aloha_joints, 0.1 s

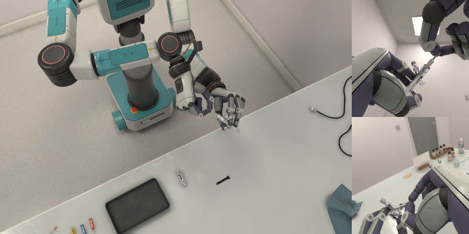R joints 97 26 -86 101 28 -80 145, 672 13 1120, 64 53 -56, 67 -73 8, 0, tips 18 39 104, 20 53 103, 7 33 70, -8 29 65, -17 31 57. L joints 31 -6 -10 92 -42 -8 75, 711 51 1080, 89 -44 -12, -34 -46 -82, 21, tips 15 -29 122, 24 -65 123, 6 -66 123, -8 -29 64, -17 -31 56. Torso joints 370. Camera 1019 -265 1928, -42 20 -89, 45 89 -1
[0.547, -0.107, -0.168, 1.614, -0.725, -0.146, 1.313, 0.23, 0.015, -0.029, 0.122, 0.024, -0.065, 0.123, 0.006, -0.066, 0.123, -0.008, -0.029, 0.064, -0.017, -0.031, 0.056, 1.686, 0.447, -1.502, 1.769, 0.483, -1.395, 2.534, 0.00, 0.018, 0.039, 0.104, 0.020, 0.053, 0.103, 0.007, 0.033, 0.070, -0.008, 0.029, 0.065, -0.017, 0.031, 0.057, 0.370]

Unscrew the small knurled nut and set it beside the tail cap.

[0.552, -0.103, -0.175, 1.618, -0.724, -0.157, 1.319, 0.06, 0.019, -0.052, 0.113, 0.022, -0.054, 0.120, 0.005, -0.054, 0.119, -0.008, -0.029, 0.063, -0.016, -0.031, 0.057, 1.717, 0.514, -1.609, 1.827, 0.304, -1.229, 2.402, 0.00, 0.020, 0.049, 0.097, 0.022, 0.045, 0.097, 0.007, 0.033, 0.069, -0.008, 0.029, 0.063, -0.016, 0.031, 0.058, 0.368]
